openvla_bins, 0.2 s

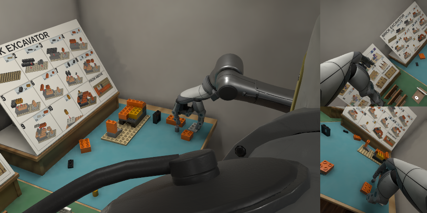R 90 56 954, 0 87 50, -88 -24 41, 33, tips 13 17 134, 16 84 135, 7 47 81, -11 44 71. L -340 -18 457, 1 87 50, 77 31 -55, 104, tips 9 10 133, 25 -112 135, 6 -113 135, -11 -113 131. Base. Camera 581, 0 -87 -50

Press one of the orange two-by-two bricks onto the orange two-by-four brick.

128 132 130 128 128 128 81 128 128 128 128 128 128 128 128 128 128 128 128 128 128 128 128 128 128 255 128 128 128 128 128 128 128 128 128 128 128 128 128 128 128
